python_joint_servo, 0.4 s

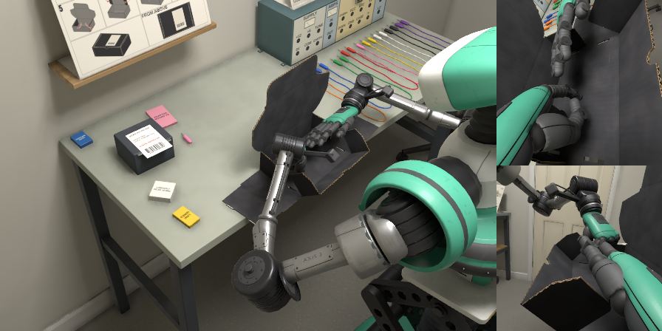R joints 35 33 -26 87 111 -89 -47, 417 -89 876, -48 49 -73, 20 87 45, 30, tips 56 104 74, 27 143 97, 5 154 102, -17 145 98, -40 123 85. L joints 50 46 -53 119 57 -66 5, 451 58 862, 2 1 -100, -58 81 0, 0, tips 33 -78 94, 31 -107 122, 5 -40 64, -10 -37 58, -21 -37 55. Torso joints 229. Base. Camera -210 848 1862, 53 -50 -68, -69 -73 0
right.servo_j([0.617, 0.572, -0.454, 1.515, 1.940, -1.555, -0.821])
right.gripper.move(0.030)
right.move_thumb(0.056, 0.104, 0.074)
right.move_index(0.027, 0.143, 0.097)
right.move_middle(0.005, 0.154, 0.102)
right.move_ring(-0.017, 0.145, 0.098)
right.move_little(-0.040, 0.123, 0.085)
left.servo_j([0.877, 0.794, -0.927, 2.073, 0.996, -1.160, 0.082])
left.gripper.move(0.000)
left.move_thumb(0.033, -0.078, 0.094)
left.move_index(0.031, -0.107, 0.122)
left.move_middle(0.005, -0.040, 0.064)
left.move_ring(-0.010, -0.037, 0.058)
left.move_little(-0.021, -0.037, 0.055)
torso.move(0.229)
base.move(0.000, 0.000, 0.000)

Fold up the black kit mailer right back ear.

right.servo_j([0.623, 0.562, -0.458, 1.489, 1.946, -1.562, -0.819])
right.gripper.move(0.029)
right.move_ring(-0.018, 0.145, 0.098)
right.move_little(-0.040, 0.123, 0.084)
left.servo_j([0.888, 0.764, -0.948, 2.043, 0.937, -1.204, 0.142])
left.move_thumb(0.033, -0.078, 0.095)
left.move_index(0.021, -0.100, 0.124)
left.move_ring(-0.010, -0.038, 0.059)
left.move_little(-0.022, -0.037, 0.055)
